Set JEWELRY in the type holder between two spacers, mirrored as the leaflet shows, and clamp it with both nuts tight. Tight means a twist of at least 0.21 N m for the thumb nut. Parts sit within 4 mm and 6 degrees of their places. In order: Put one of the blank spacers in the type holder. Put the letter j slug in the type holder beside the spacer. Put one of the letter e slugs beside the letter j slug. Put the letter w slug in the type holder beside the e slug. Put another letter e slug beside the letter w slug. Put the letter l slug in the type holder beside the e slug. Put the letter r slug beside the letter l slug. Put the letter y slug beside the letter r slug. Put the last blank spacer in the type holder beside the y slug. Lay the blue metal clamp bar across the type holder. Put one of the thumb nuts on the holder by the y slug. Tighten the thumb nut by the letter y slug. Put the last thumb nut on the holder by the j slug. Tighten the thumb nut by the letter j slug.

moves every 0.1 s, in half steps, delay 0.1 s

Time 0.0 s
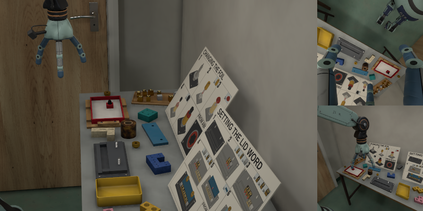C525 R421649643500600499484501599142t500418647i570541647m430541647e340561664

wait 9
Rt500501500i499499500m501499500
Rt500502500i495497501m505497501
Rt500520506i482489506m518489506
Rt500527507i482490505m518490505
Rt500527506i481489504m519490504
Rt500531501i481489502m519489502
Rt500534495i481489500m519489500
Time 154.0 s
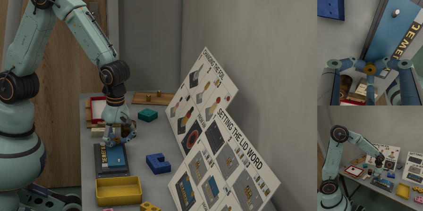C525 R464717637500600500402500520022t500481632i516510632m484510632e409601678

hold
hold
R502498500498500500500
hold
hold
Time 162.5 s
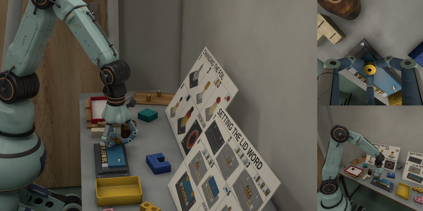C525 R464717637500600500563500423030t500477632i520511632m480511632e410601678

R500500500500384498500m499501500
R500500500500384500500
R500500500498386500500i500501500
R500500500498384500500
R500500500500384500500
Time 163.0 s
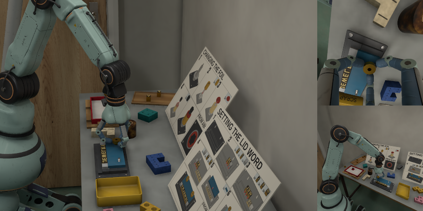C525 R464717637500600500598500522032t500476633i520512632m479512632e409601678

R500500500500382500500
R500500500500386500500
R500500500500382500500
R500500500500384500500
R500500500500384498500
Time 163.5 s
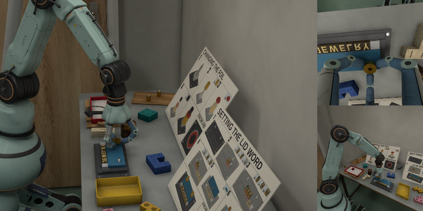C525 R464717637500600500522500598032t500476633i520512632m479512632e410601678

R500500500500386498500
R498500500498394500500
R500500500498434500500
R500500500500476500500
hold
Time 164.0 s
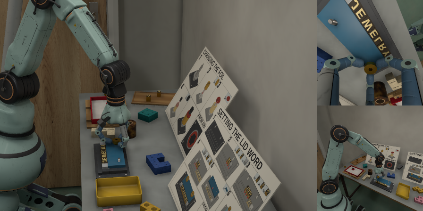C525 R464717637500600500442500581032t500476633i520512632m479512632e410601678

hold
R500500500500504500500t500505500i496497500m504498500
R500500500500514500500
R500500500500546500500t500505500i496497500m504498500
R500500500500582500500t500499500i501500500m504497500
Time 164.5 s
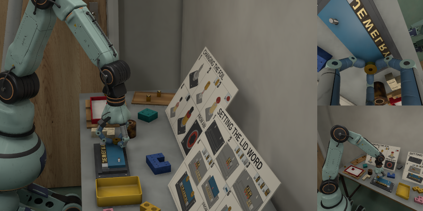C525 R464717637500600500449500586026t500480633i519510633m482511632e409601678

R500500500500604500500t500501499i496499498m502498499
R500502500500614500500t500504497i491496495m506496496
R500502500500618500500t500508495i487494492m510494493
R502500500502614500500t500508495m510494493
R502500500502614500500
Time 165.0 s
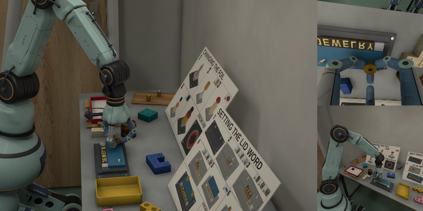C525 R464717637500600500556500583023t500480632i517509632m484509632e409601678

R500500500500618502500
R500498500500616502500
R502498500500616500500i489494493
R502500500500618500500
R502500500500616500500
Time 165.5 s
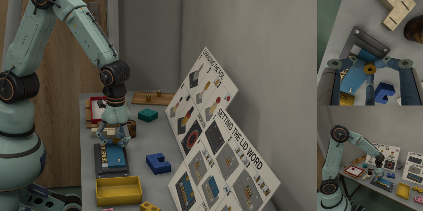C525 R464717637500600500599500486022t500480632i517509632m484509632e410601678

R502498500500616500500
R502498500500616500500
R502500500500614500500
R502500500500616500500
R502498500500616500500
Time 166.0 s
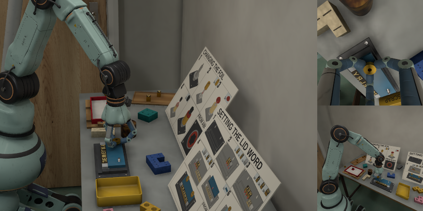C525 R464717637500600500542500409022t500480632i516509632m483509632e410601678

R502498500500616500500
R502498500500616500500
R502498500500616500500
R502500500500614500500
R502500500500618500500
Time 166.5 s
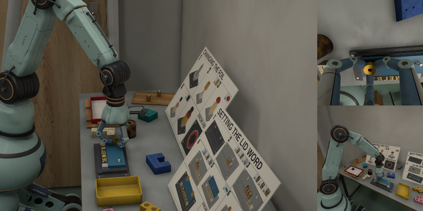C525 R464717637500600500429500430022t500481632i516509632m483509632e410601678

R502498500500616500500
R502498500500616500500i491493494m510494493
R502498500500618500500
R502498500500608500500
R502498498500566500500
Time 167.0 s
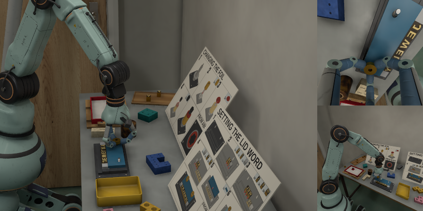C525 R464717637500600500402500521022t500481632i517509632m484510632e410601678

R502498498500522500500
hold
hold
R502498500500496500500t500504498i494497497m505497497
R502498500500486500500t500500501i499500500m501500500
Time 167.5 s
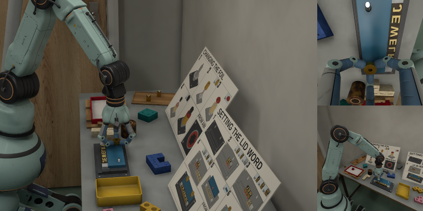C525 R464717637500600500408500539023t500481632i518509632m484510632e410601678

R502498498500452500500t500498500i502501500m498501500
R502500498500418500500t500496500i503501500m497502500
R500500500498396500500t500497499
R498500500498388500500
R498500500500388500500
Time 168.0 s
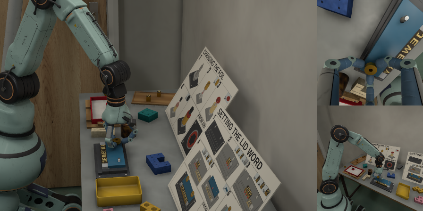C525 R464717637500600500411500455030t500477632i521511633m480512632e410601678

R500500500500390500500t500499500
R502500500500386500500t500499501i500501500
R500500500500386500500
R500500500500388500500
R500500500500388500500m499500500
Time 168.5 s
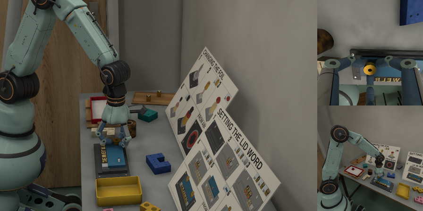C525 R464717637500600500486500401031t500476633i520512633m480512632e410601678

R500500500500386500500
R500500500500388500500
R500500500500388500500
R500500500500386500500
R500500500500388500500
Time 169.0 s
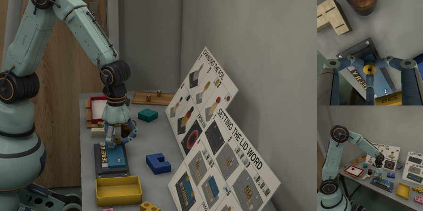C525 R464717637500600500581500442032t500476633i520512633m479512632e410601678

R500500500500390500500
R500500500500386500500
R500500500500386500500
R500500500500390500500
R500500500500388500500
